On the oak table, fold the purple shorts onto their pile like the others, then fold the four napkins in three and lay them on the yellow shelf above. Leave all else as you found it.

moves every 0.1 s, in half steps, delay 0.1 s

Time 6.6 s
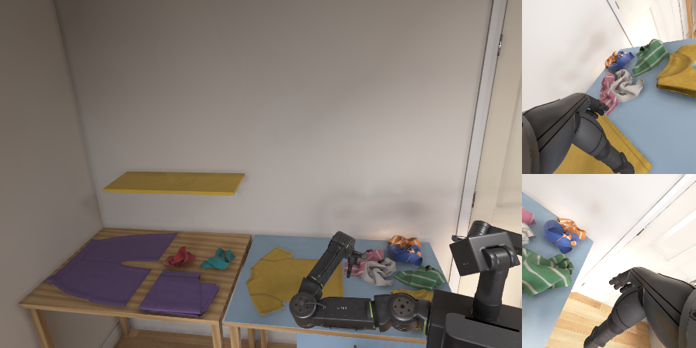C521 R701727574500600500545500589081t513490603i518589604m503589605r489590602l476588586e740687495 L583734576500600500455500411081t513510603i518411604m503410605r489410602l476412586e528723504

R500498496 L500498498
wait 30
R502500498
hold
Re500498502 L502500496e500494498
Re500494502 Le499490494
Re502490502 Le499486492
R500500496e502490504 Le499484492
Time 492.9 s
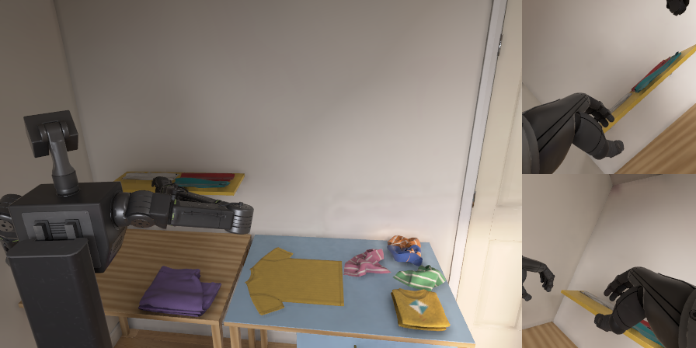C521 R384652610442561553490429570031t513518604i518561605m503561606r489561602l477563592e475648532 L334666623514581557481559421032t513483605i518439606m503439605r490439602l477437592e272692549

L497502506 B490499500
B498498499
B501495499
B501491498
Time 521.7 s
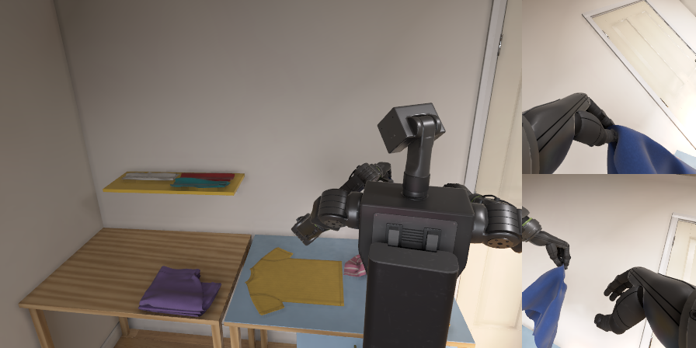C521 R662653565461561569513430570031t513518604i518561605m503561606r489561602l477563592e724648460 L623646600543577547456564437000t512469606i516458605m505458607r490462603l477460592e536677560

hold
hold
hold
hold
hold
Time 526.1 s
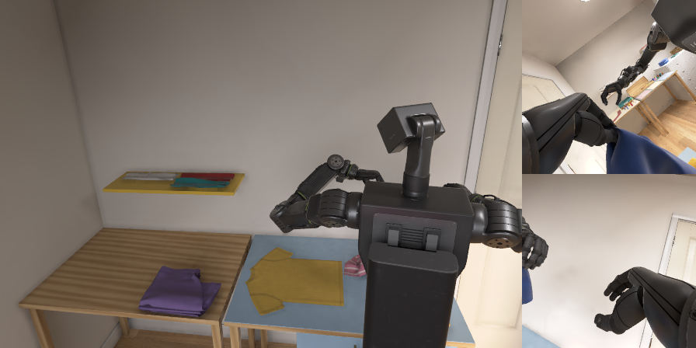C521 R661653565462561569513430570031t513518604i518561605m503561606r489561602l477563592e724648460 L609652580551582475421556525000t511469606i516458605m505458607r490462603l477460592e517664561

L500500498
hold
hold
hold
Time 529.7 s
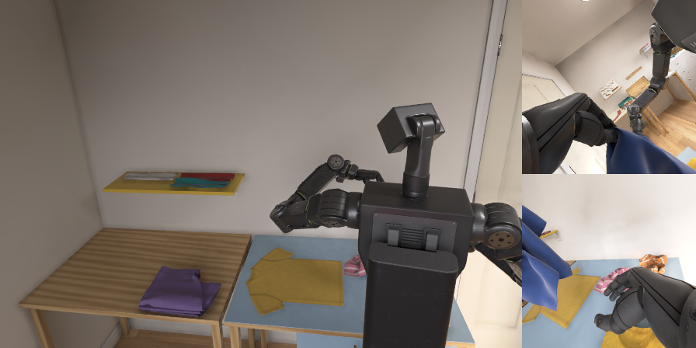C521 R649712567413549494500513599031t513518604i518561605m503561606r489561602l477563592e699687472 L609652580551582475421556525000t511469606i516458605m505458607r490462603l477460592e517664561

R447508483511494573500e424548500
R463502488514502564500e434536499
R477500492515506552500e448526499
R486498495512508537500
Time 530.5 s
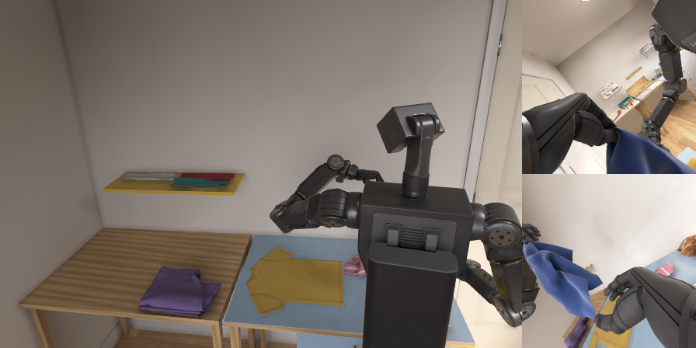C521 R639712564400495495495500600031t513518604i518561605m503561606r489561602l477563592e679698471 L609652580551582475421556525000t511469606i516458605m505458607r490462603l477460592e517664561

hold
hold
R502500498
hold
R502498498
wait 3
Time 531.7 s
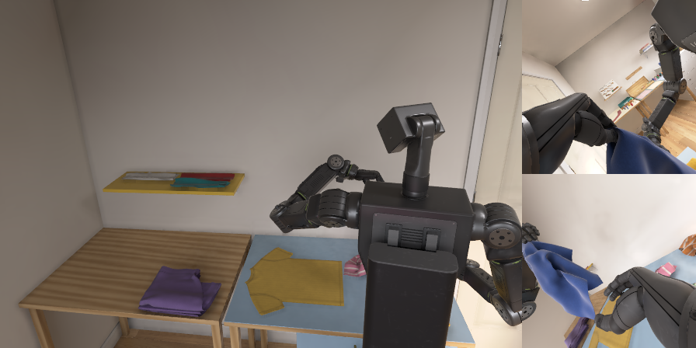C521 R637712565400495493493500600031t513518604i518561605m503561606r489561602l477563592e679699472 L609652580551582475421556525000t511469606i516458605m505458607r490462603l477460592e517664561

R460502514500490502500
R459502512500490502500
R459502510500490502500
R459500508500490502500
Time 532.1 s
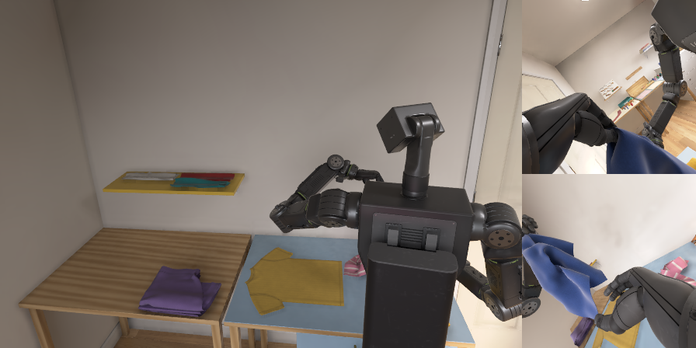C521 R630713568401493487487500599031t513518604i518561605m503561606r489561602l477563592e676699478 L609652581551582475421556525000t511469606i516458605m505458607r490462603l477460592e517664561

R460498502500492502500
R460496498
R459496492500496500500
R459496488
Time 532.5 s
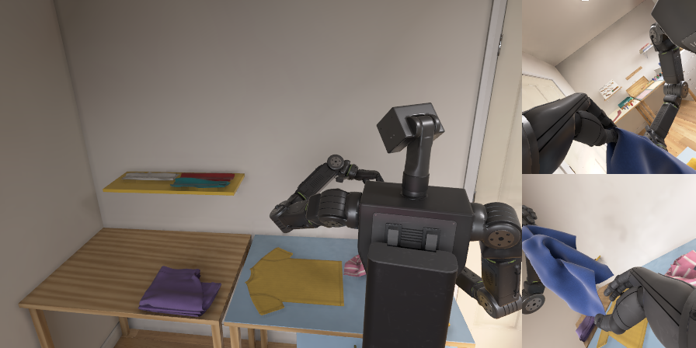C521 R624713569402492483482500598031t513518604i518561605m503561606r489561602l477563592e673700481 L609652581551582475421556525000t512469606i516458605m505458607r490462603l477460592e517664561

R463494486
R473494487500498502500
R485496490
hold
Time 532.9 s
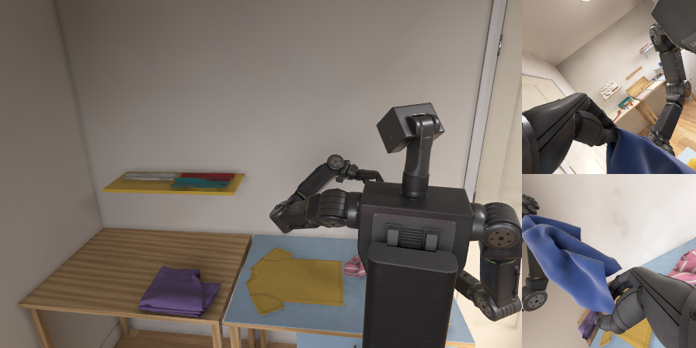C521 R617712567402491481481500598031t513518604i518561605m503561606r489561602l477563592e670700480 L609652580551582475421556525000t512469606i516458605m505458607r490462603l477460592e517664561

R498500496
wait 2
R500498498t500502501i500498501m500497500r500497500l500498500
R500498500t500504501i500496501m500494500r500495500l500496500
Rt500504500i500495500r500495500l500495500
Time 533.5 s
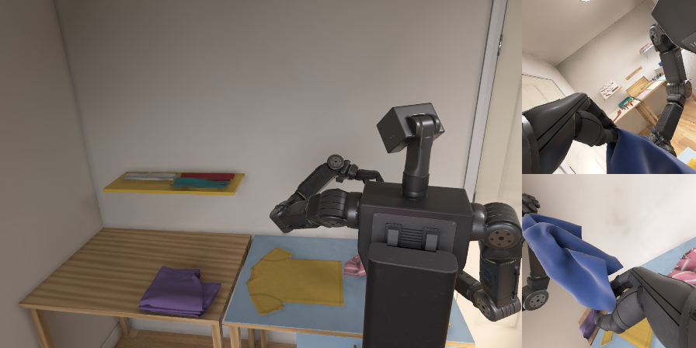C521 R616712566402491481480500598029t513519605i518560606m503560606r489560602l477562592e670701480 L609652580551582475421556525000t512469606i516458605m505458607r490462603l477460592e517664561

Rt500506500i500493500m500494500r500495500l500495500
Rt500505500i500493500m500494500r500495500l500495500
Rt500504500i500494500m500494500r500495500l500495500
Rt500505500i500493500m500494500r500495500l500495500
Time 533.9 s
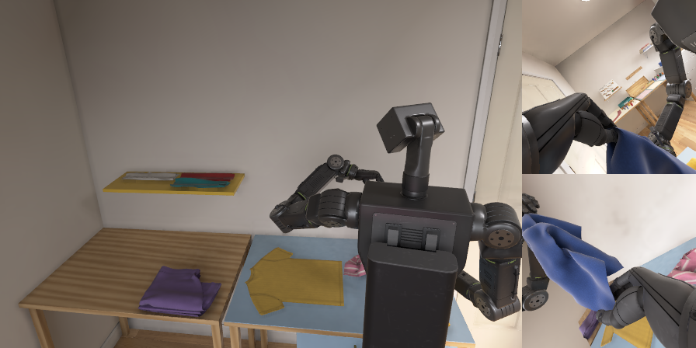C521 R616712567402491481480500598015t513525605i518552606m503552606r489553602l477556592e670701480 L609652581551582475421556525000t512469606i516458605m505458607r490462603l477460592e517664561

Rt500505500i500493500m500494500r500495500l500495500
Rt500505500i500493500m500494500r500495500l500494500
Rt500505500i500492499m500494500r500495500l500494500
Rt499506500i500493498m500494499r500495500l500494500
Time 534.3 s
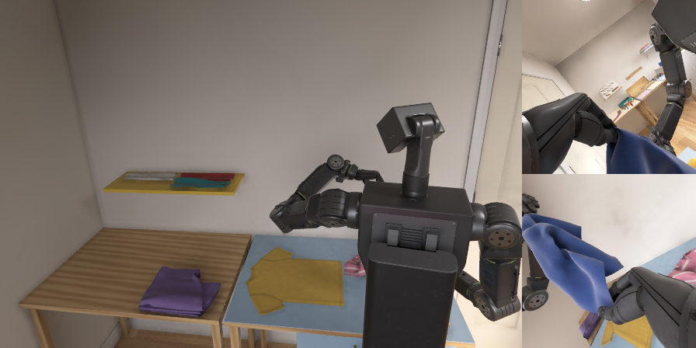C521 R616712567402491481480500598002t513530605i518544606m503545606r489547602l477549592e670701480 L609652580551582475421556525000t512469606i516458605m505458607r490462603l477460592e517664561

Rt499506499m500494499r500495500l500494500
Rt500508499r500495500l500494500
Rt501508498i499496499m500499499r500495500
Rt501514495i499493497m501497498
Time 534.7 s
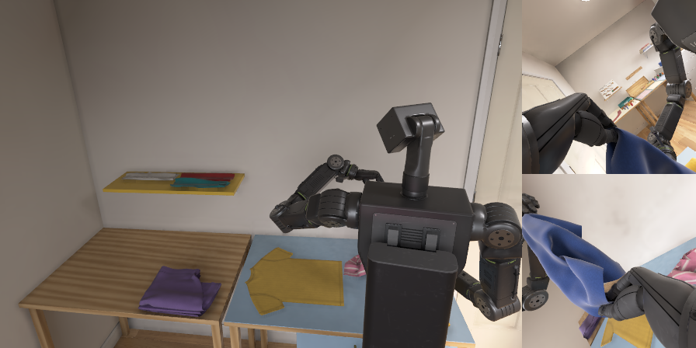C521 R616712567402491481480500598000t512531606i518541605m503540606r489541602l476542592e670701480 L609652581551582475421556525000t512469606i516458605m505458607r490462603l477460592e517664561

Rt502519493i499489496m501495498
Rt502519492
Rt502518493i497489495m500495497
Ri495492496m500495497
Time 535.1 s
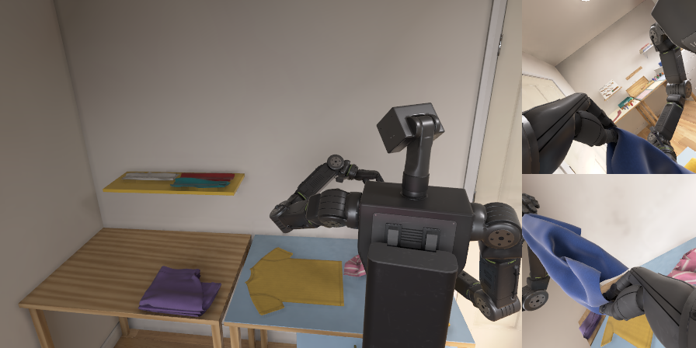C521 R616712567402491481480500598000t513534605i522539604m504540606r489538602l476540592e670701480 L609652581551582475421556525000t512469606i516458605m505458607r490462603l477460592e517664561

hold
hold
Ri498489495
hold
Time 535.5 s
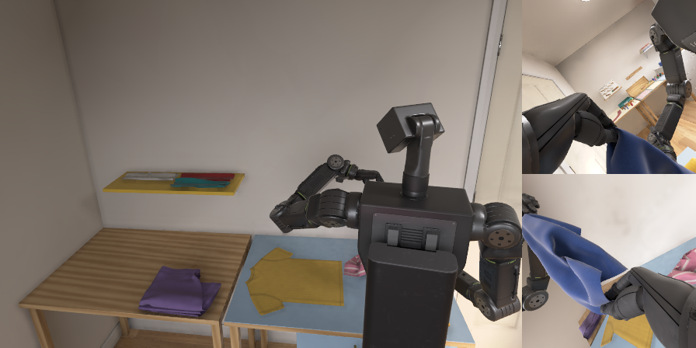C521 R616712567402491481480500598000t511535605i517541605m503540606r489538602l476540592e670701480 L609652581551582475421556525000t512469606i516458605m505458607r490462603l477460592e517664561

hold
hold
hold
hold
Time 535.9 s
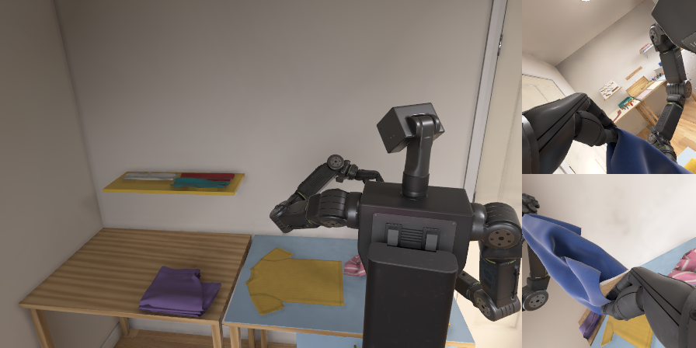C521 R616712567402491481480500598000t510535604i515542605m503540606r489538602l476540592e670701480 L609652581551582475421556525000t512469606i516458605m505458607r490462603l477460592e517664561

hold
hold
hold
hold
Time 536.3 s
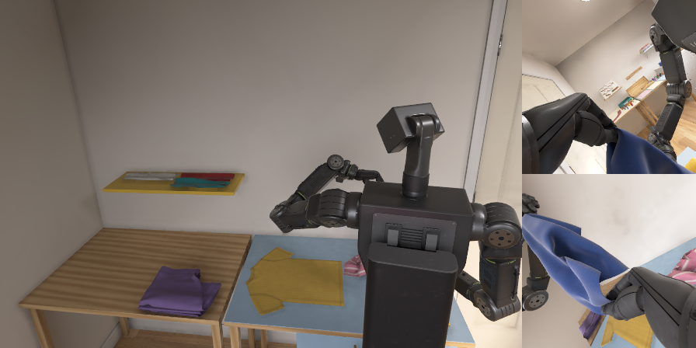C521 R616712567402491481480500598000t510535604i515542605m503540606r489538602l476540592e670701480 L609652581551582475421556525000t512469606i516458605m505458607r490462603l477460592e517664561

hold
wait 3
R502498498500500498500
R504496498502502496500e512496501 L494498497
R508492497505504492500 L488500499500498500500e484490496
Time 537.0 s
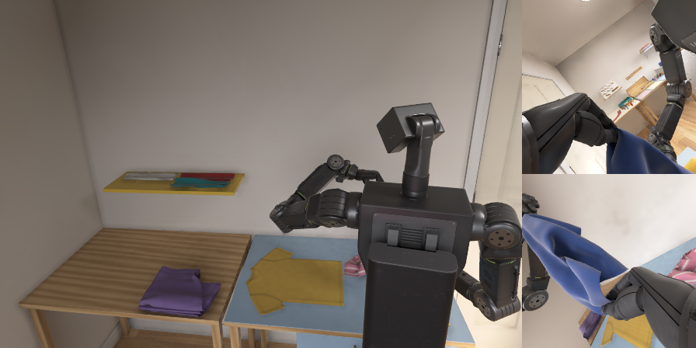C521 R616712567402491481480500598000t510535604i515542605m503540606r489538602l476540592e670701480 L609652581551582475421556525000t512469606i516458605m505458607r490462603l477460592e517664561

R515486495510506485500 L476502504498496498500e469482491
R519480494514510479500 L465502505496494498500e461482486
R521474494516512476500 L457504506496494498500
R523472494519514474500 L453506507496494498500
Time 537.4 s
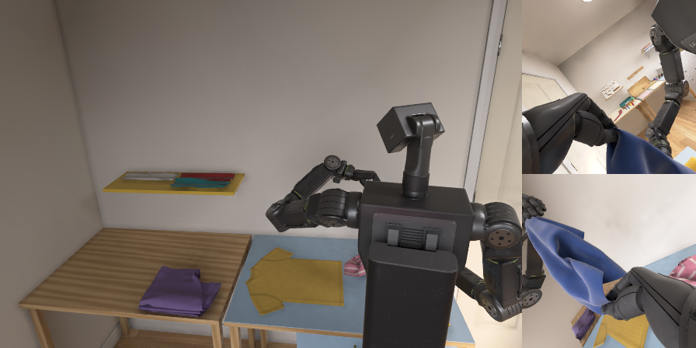C521 R619711567401500484484497599000t510536604i515542605m503540606r489538602l476540592e674700478 L606652581552582475421557523000t512469606i516458605m505458607r490462603l477460592e512661560

R523468494519514472500 L453510507496494498500
R525466494521514470500 L455512508494492497500
R523464494519514470500 L457514508494492497500
R520464496519514472500 L457514506494492497500
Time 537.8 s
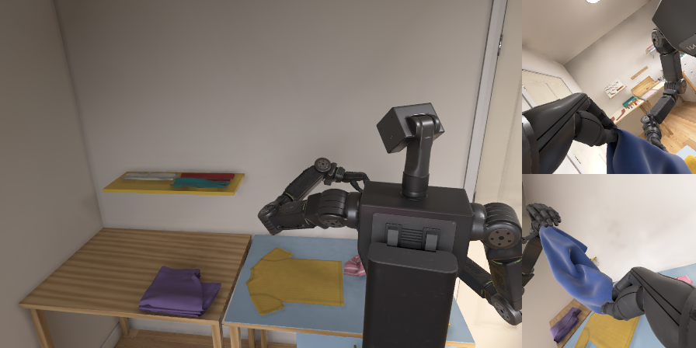C521 R622706566402518493491488599000t510536604i515542605m503540606r489538602l476540592e680698473 L597654583555580475421559518000t512469606i516458605m505458607r490462603l477460592e505661555

R518462498519514472500 L457516506496494500500
R516460498519514472500 L459518504496494500500
R512458497521512472500 L462518502496494500500
R512458497521512472500 L464520502496492498500
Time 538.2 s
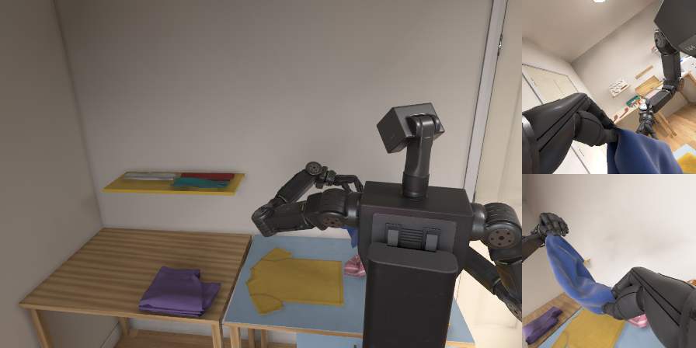C521 R626700567407536505496478597000t510536604i515542605m503540606r489538602l476540592e687695470 L590657585557578475422561512000t512469606i516458605m505458607r490462603l477460592e500660550

R510456499519514472500 L464522502496492498500
R508456499519514472500 L466522501496492498500
R504454500519514472500 L468524501494492497500
R504454500521514470500 L470524501494492497500
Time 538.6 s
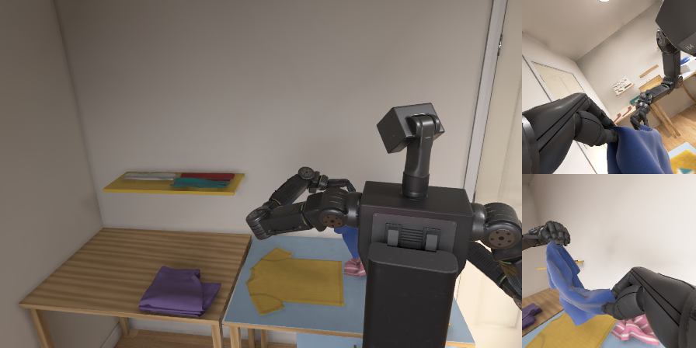C521 R628693567416551517499467594000t510536604i515542605m503540606r489538602l476540592e692692469 L583660586559577476422562507000t512469606i516458605m505458607r490462603l477460592e495660544

R504454502521514470500 L472526501494494497500
R502454502519514470500 L472526499496494500500
R500454504519514472500 L474526497496494500500
R498452504519514472500 L476526496496492498500
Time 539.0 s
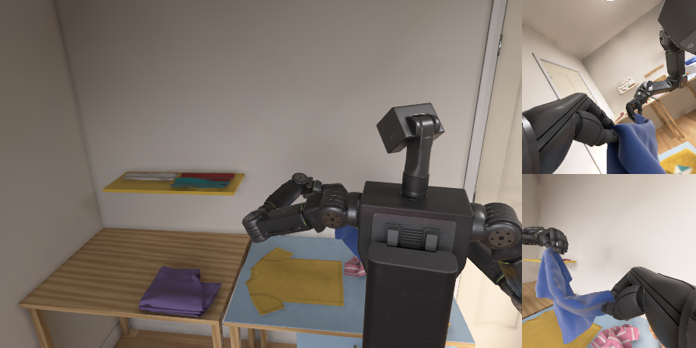C521 R629687568426561529500457590000t510536604i515542605m503540606r489538602l476540592e689694469 L579664586562575476423564502000t512469606i516458605m505458607r490462603l477460592e492660540

R496452504519514470500 L478526496496492498500
R493452505521514470500 L480528496496492498500
R491454505521514470500 L482528496494492499500
R489454507519514472500 L486528495494492499500
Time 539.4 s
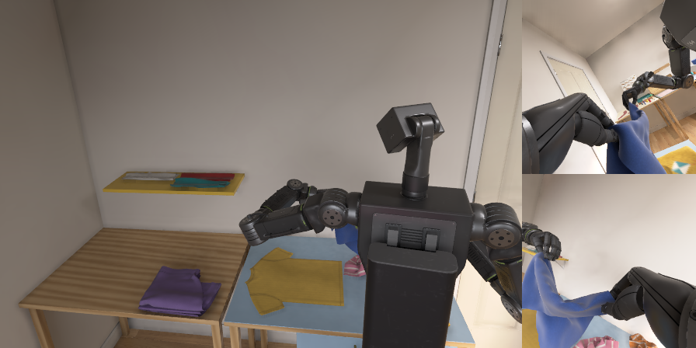C521 R629678570443569544498445584000t510536604i515542605m503540606r489538602l476540592e684696472 L574670586564573477424565496000t512469606i516458605m505458607r490462603l477460592e490661535

R487452507519514472500 L488528495496494500500
R485452507519514472500 L489528493496494498500
R483454506521514470500 L491528493496494498500
R481454508521514470500 L493528493496492498500
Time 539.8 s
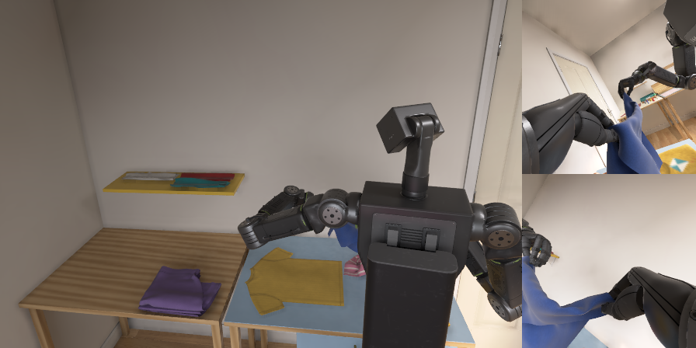C521 R627670572460572557495436577000t510536604i515542605m503540606r489538602l476540592e677698478 L571675586566572478425566491000t512469606i516458605m505458607r490462603l477460592e489662532

R479454508519514470500 L495528493496492498500
R479454508519514472500e475496552 L497528492496492498500
R477456508519514472500e491488555 L499526492496492498500
R479462508517512474500e503480555 L501522492496494498500
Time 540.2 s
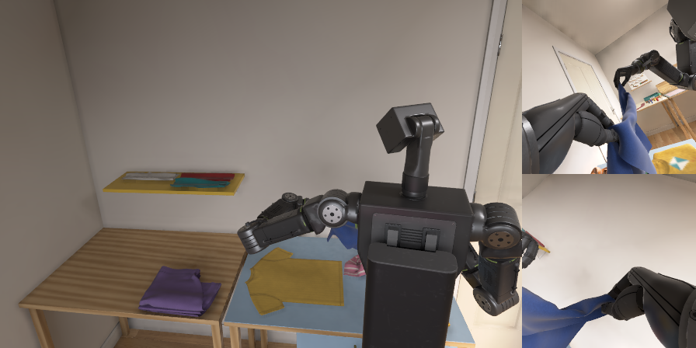C521 R624662574479570568489429570000t510536604i515542605m503541606r489538602l476540592e671699486 L570681585568570479427567485000t512469606i516458605m505458607r490462603l477460592e489665528

R481470506514510479500e507480547 L503516492496496500500
R488478503510506485500e507484535 L503510494498496500500
R494486499507504493500e506490521 L503506494
R498494498
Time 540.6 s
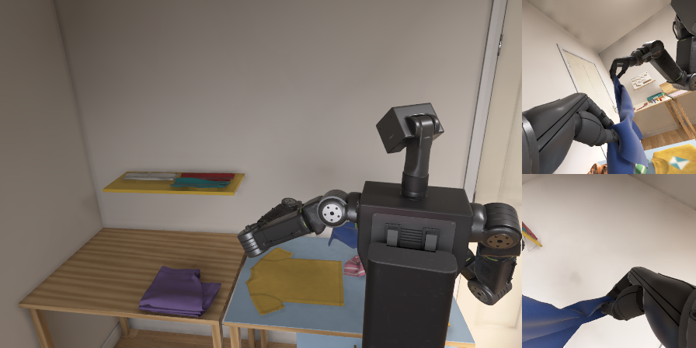C521 R621656576493566575483425564000t510536604i515542605m503541606r489538602l476540592e671696494 L570684585569569480428567481000t512469606i516458605m505458607r490462603l477460592e489666526

L502498496500500500500
hold
hold
hold
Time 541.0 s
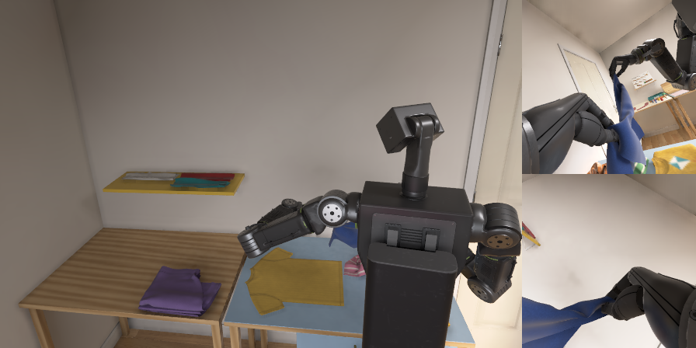C521 R620655577494565576483424563000t510536604i515542605m503541606r489538602l476540592e672695495 L570684584570569480428567481000t512469606i516458605m505458607r490462603l477460592e489666526

hold
hold
R502500496 L503498494
hold
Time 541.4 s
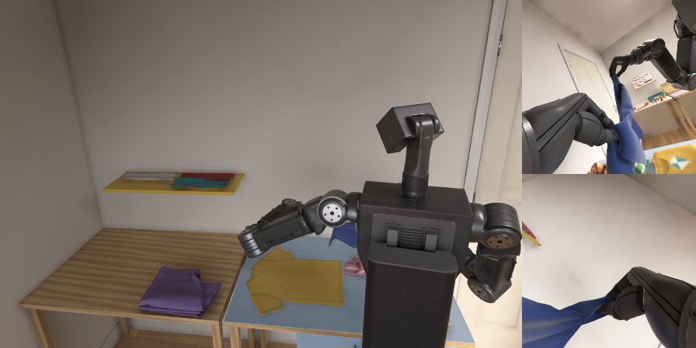C521 R620656577494565576483424563000t510536604i515542605m503541606r489538602l476540592e672695495 L570684585570569480428567481000t512469606i516458605m505458607r490462603l477460592e489666526

hold
hold
hold
hold
hold
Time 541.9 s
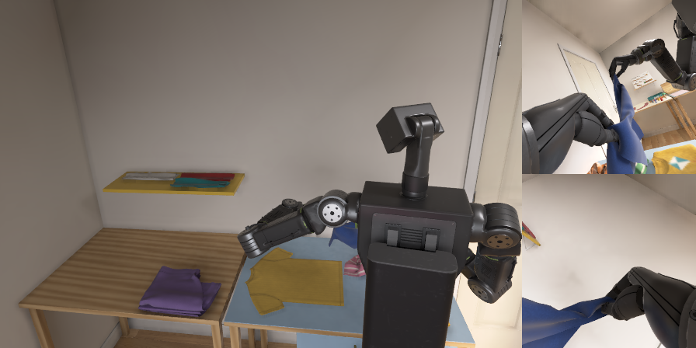C521 R620656577494565576483424563000t510536604i515542605m503541606r489538602l476540592e672696495 L570684584570569480428567481000t512469606i516458605m505458607r490462603l477460592e489666526

hold
hold
Lt502484494i501507497m499504497r499496500l499497501
Lt501498498i502493501m498493499r499484502l498488501
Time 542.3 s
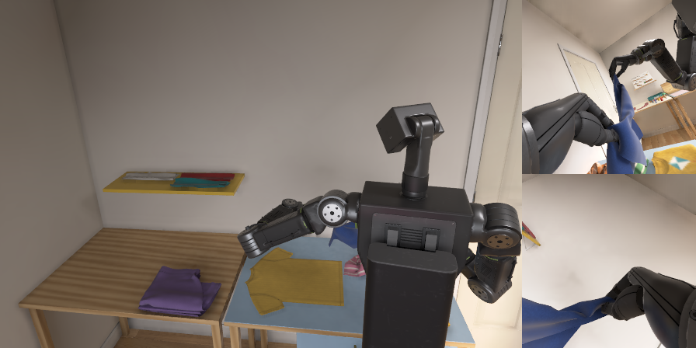C521 R620656577494565576483424563000t510536604i515542605m503541606r489538602l476540592e672696495 L570684584570569480428567481000t512469606i516458605m505458607r490462603l477460592e489666526

Lt501512499i502482501m499484499r499480501l499479500
Lt501515499i501479500m500482499r500484500l501478499
Lt500515499i500484498m500486499r501492498l502488499
Lt500507500r501493499l502495499
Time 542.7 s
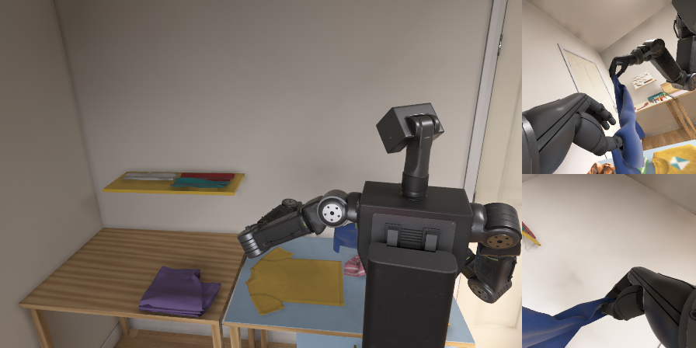C521 R620656577494565576483424563000t510536604i515542605m503541606r489538602l476540592e672696495 L570684584570569480428567481025t513480605i518442606m503442605r489442603l476438592e489666526

Lm500497500
hold
hold
hold
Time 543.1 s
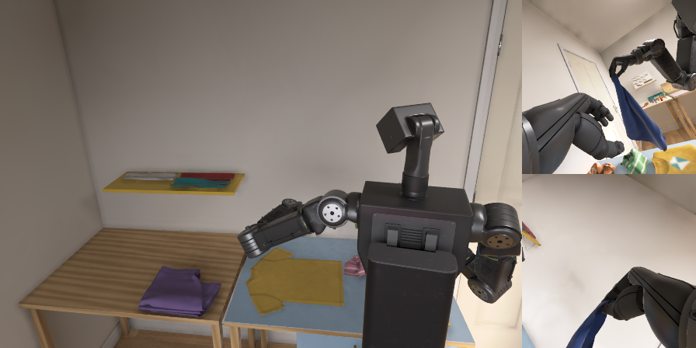C521 R620656577494565576483424563000t510536604i515542605m503541606r489538602l476540592e672696495 L570684584570569480428567481035t513484605i518437605m503437605r490437602l477436592e489666526

L498498498498498500500
L490498499494496499500
L482498498488492499500
L474496497482488498500
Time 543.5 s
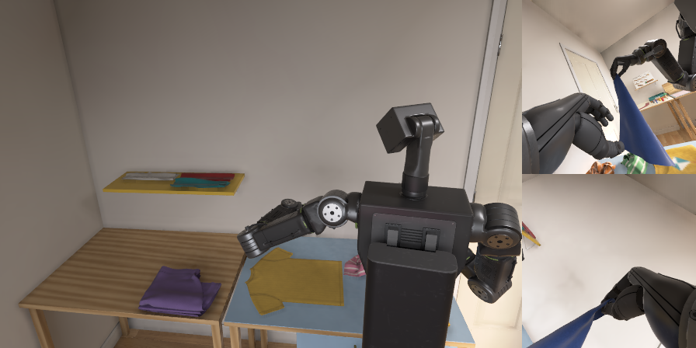C521 R620656577494565576483424563000t510536604i515542605m503541606r489538602l476540592e672696495 L570684584570569480429567479035t513484605i518437605m503437605r490437602l477436592e488666526

L472496497478486496500e494504477
L472498497476486496500e496508476
L476500498476486496500e496508476
L478502496478486498500e498508476
